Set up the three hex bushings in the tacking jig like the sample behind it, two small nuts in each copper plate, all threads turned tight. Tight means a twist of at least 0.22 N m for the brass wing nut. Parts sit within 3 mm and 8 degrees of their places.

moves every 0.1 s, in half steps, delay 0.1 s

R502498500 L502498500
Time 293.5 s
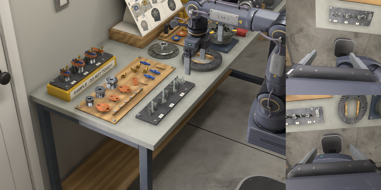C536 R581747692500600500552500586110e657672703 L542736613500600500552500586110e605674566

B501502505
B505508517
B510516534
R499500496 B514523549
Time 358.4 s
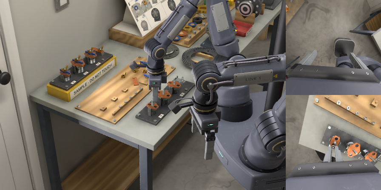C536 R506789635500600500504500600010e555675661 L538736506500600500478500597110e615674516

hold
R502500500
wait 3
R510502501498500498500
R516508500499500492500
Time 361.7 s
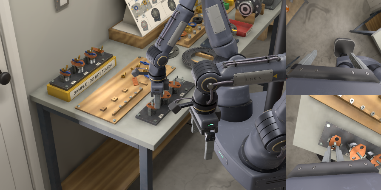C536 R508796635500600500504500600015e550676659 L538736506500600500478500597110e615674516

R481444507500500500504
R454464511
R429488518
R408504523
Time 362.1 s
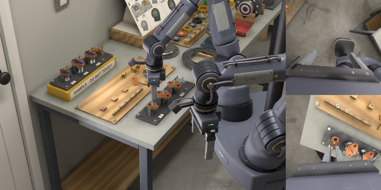C536 R503786637500600500504500600015e555675661 L538736506500600500478500597110e615674516

R399508526
R397512525
R403520524
R422534519
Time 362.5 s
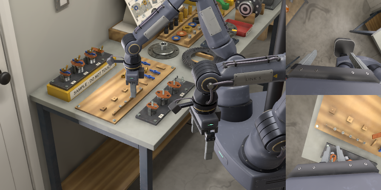C536 R481788642501600500504500600019e540680658 L538736506500600500478500597110e616674516

R445544514
R471540508
R490528503
R498514502
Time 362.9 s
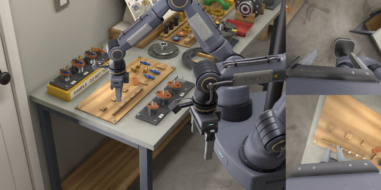C536 R468796645501600500504500600019e528688656 L538736506500600500478500597110e616674516

R502506500
hold
hold
hold
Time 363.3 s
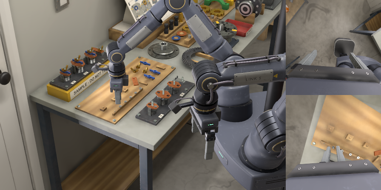C536 R468799645500600500504500600019e526689656 L538736506500600500478500597110e616674516

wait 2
R502512500
R502526500
R502526500
R500518500
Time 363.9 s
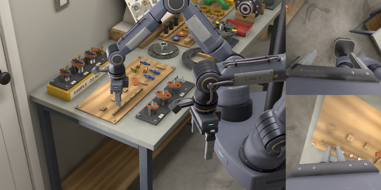C536 R468802645500600500504500600019e525690655 L538736506500600500478500597110e616674516

R502510500
R502504500
hold
hold
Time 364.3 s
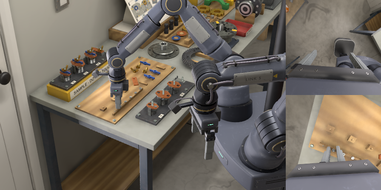C536 R468804645500600500504500600019e523691655 L538736506500600500478500597110e616674516

R502500500500500500481
hold
hold
hold
hold
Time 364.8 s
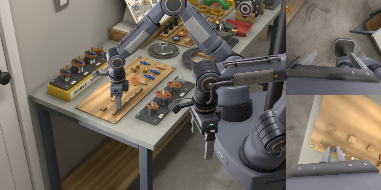C536 R468805645500600500504500600019e523691655 L538736506500600500478500597110e616674516

hold
hold
hold
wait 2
R502476500
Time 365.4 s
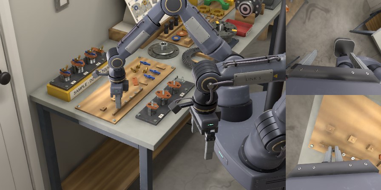C536 R468805645500600500504500600010e523691655 L538736506500600500478500597110e616674516

R506452501
R523432497
R542424492
R570440488
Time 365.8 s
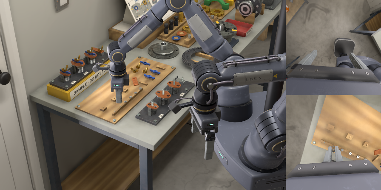C536 R470796645500600500504500600010e529687656 L538736506500600500478500597110e616674516

R595470484
R602490483
R593500483
R568506488
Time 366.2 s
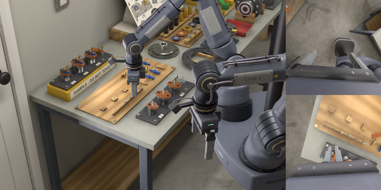C536 R485788642500600500504500600010e545678658 L538736506500600500478500597110e616674516

R542508492
R521508497
R508506499
hold
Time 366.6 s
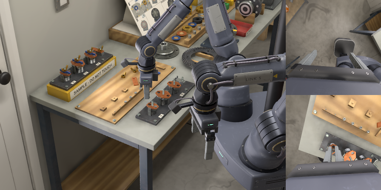C536 R498789639500600500504500600010e550676660 L538736506500600500478500597110e615674516

hold
hold
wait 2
R502502502499500506500
R504508503499500510500
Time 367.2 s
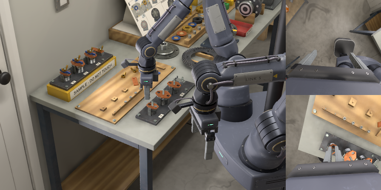C536 R498790639500600500504500600010e550676660 L538736506500600500478500597110e615674516

R502516502500500516500
R500524502502500525500
R500524502502500529500
R502520498500500526500
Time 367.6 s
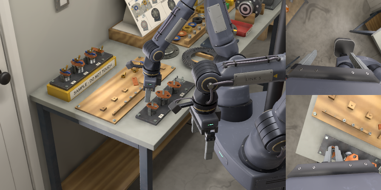C536 R498794640486599501504500600010e551675659 L538736506500600500478500597110e616674516

R504514499500500516500
R504510499
R504504501500500498500
R506500501499500494500
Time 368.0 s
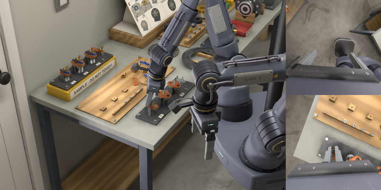C536 R498797639476597501504500600010e552675657 L538736506500600500478500597110e615674516

R506500501499500490500
R506502501500500486500
R504502501501500480500
R502502500499500478500
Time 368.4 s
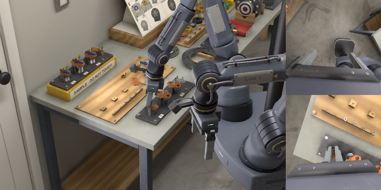C536 R499798639485599501504500600010e550676658 L538736506500600500478500597110e615674516

R500502502499500478500
R498504502499500482500
hold
hold
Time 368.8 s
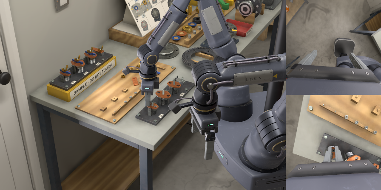C536 R498798640499600500504500600010e544678658 L538736506500600500478500597110e616674516

hold
R502498500500500500500
R502498500500500500510
R502500500500500500505
R502500500
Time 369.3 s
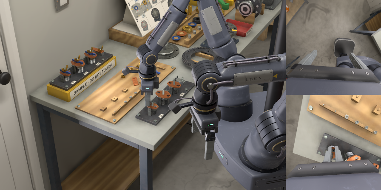C536 R498798639500600500504500600010e544678658 L538736506500600500478500597110e616674516

hold
R502494500
R502474500
R500452502
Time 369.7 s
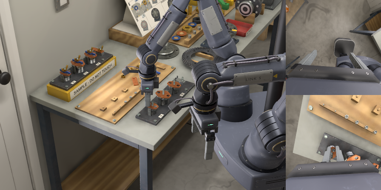C536 R498797639500600500504500600015e544678658 L538736506500600500478500597110e616674516

R489444508
R473448518500500500504
R446474535
R424504550
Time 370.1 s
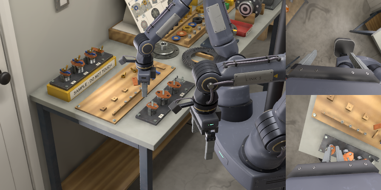C536 R494786642500600500504500600015e550676661 L538736506500600500478500597110e616674516

R419534553
R431550546
R455548530
R482536512
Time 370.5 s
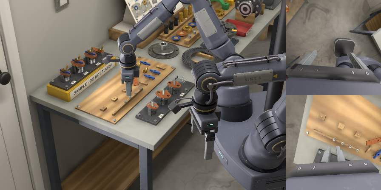C536 R478794652500600500504500600019e537682660 L538736506500600500478500597110e616674516

R498520502
R502510500
hold
hold
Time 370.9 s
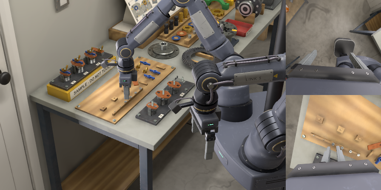C536 R477799653500600500504500600019e533685660 L538736506500600500478500597110e616674516

hold
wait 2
R502512500
R502526500
R502526500
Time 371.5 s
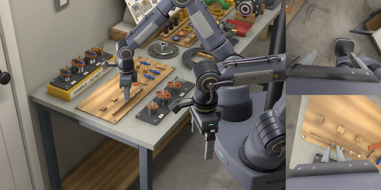C536 R477801653500600500504500600019e532686660 L538736506500600500478500597110e616674516

R502518500
R502510500
R502506500
hold
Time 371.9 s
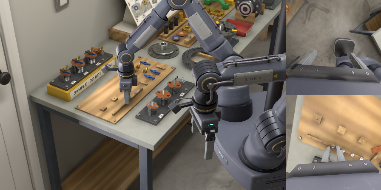C536 R477804653500600500504500600019e529688660 L538736506500600500478500597110e616674516

hold
R502498500500500500481
hold
hold
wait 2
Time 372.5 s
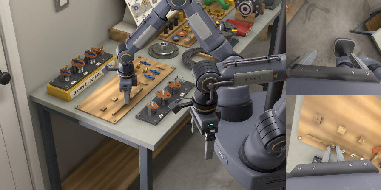C536 R477805653500600500504500600017e529688660 L538736506500600500478500597110e616674516

hold
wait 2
R502478500
R506454501
R520432499
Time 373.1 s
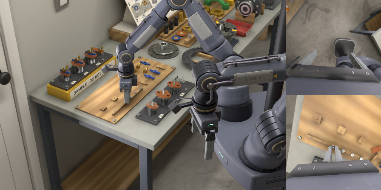C536 R477803653500600500504500600010e530687660 L538736506500600500478500597110e616674516

R540422500
R571442500
R595468500
R609486500
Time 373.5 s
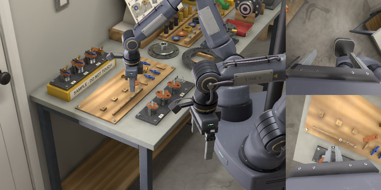C536 R485789653500600500504500600010e544679662 L538736506500600500478500597110e616674516

R613496500
R605502499
R595502498
R569502500
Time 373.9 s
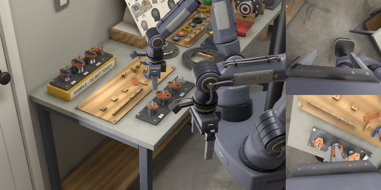C536 R508788653499600500504500600010e563674666 L538736506500600500478500597110e615674516

R544502500
R524500500
R512500500
hold
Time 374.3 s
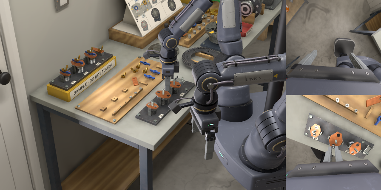C536 R519788653500600500504500600010e572673668 L538736506500600500478500597110e615674516

hold
hold
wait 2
R510502499499500496500
R516508500499500492500
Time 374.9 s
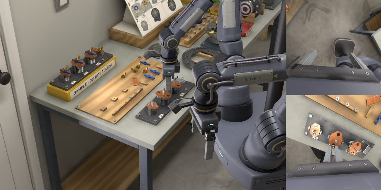C536 R520788653500600500504500600010e572673668 L538736506500600500478500597110e615674516

R514516500500500484500
R508524499500500476500
R502526500498500471500
R500522500498500475500
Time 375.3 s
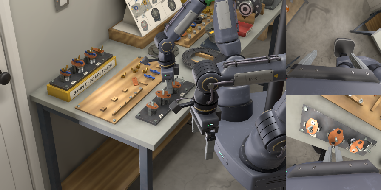C536 R522792653515599499504500600010e564674667 L538736506500600500478500597110e616674516

R500516500500500486500
R502508500
R500504502500500502500
R498500502499500506500
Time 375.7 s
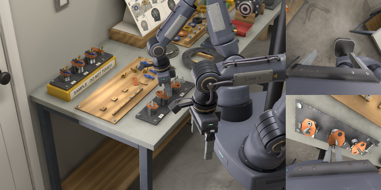C536 R522796653524597499504500600010e554676664 L538736506500600500478500597110e616674516

R498500502500500512500
R498500500502500516500
R500502500501500520500
R502502500501500522500
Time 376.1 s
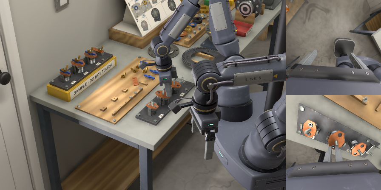C536 R521796653515599500504500600010e557675665 L538736506500600500478500597110e615674516

R504502501501500520500
R504502501500500516500
R504502501501500510500
hold
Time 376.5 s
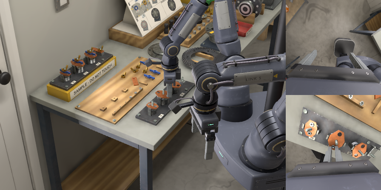C536 R521797653501600500504500600010e564674667 L538736506500600500478500597110e615674516

hold
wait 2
R502498500500500500510
R502498500500500500505
hold
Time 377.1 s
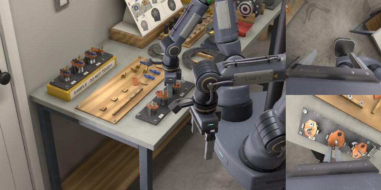C536 R522797653500600500504500600010e564674667 L538736506500600500478500597110e615674516

R502500500
hold
hold
R502496500
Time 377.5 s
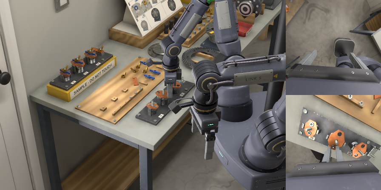C536 R522797653500600500504500600015e564674667 L538736506500600500478500597110e615674516

R502478500
R498460500
R488450502
R473452506500498500504
